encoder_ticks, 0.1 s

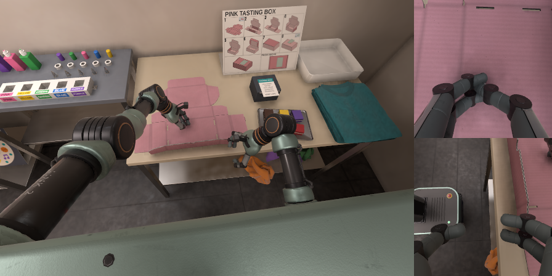R joints -4 5 109 35 -98 7, 405 -147 80, 7 49 -87, 100 -1 8, 45, tips 0 -32 130, 12 30 130, -12 30 130. L joints 54 -10 9 23 -61 -3, 610 25 16, 2 -43 -90, -100 0 -2, 0, tips 0 -4 140, 12 -2 144, -12 4 137. Torso joints 804. Base. Camera 113 -11 748, 49 -6 -87, -13 -99 0
2002,2108,3285,2448,936,2127,45,0,-32,130,12,30,130,-12,30,130,2661,1935,2156,2305,1353,2012,0,0,-4,140,12,-2,144,-12,4,137,804,0,0,2048

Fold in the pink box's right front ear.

1999,2121,3284,2466,935,2127,45,0,-32,130,12,30,131,-12,30,131,2653,1937,2149,2300,1352,2011,0,0,-21,128,12,15,135,-12,13,137,803,0,0,2048
